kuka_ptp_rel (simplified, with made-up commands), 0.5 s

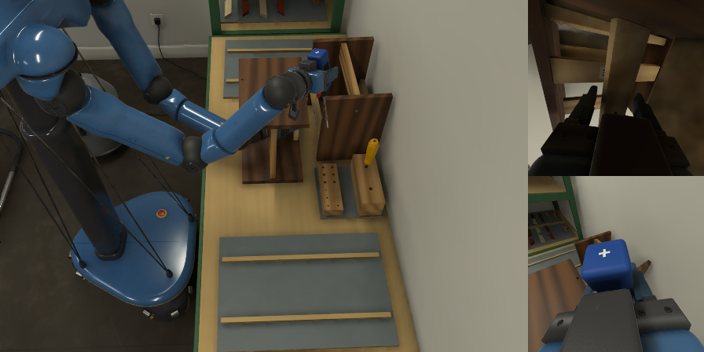R joints -1 43 98 46 -85 -46, 713 -47 418, 58 73 -37, 82 -52 26, 46. L joints -32 17 68 -93 -59 -85, 666 81 121, 89 47 0, -47 89 1, 66. Torso joints 715. Base. Camera 526 -1026 1278, 1 59 -80, 100 -2 0

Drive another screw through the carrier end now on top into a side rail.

R: PTP_REL {A1 -8.12, A2 10.86, A3 -8.76, A4 7.31, A5 -6.65, A6 8.42}
R: GRIP(36.6)
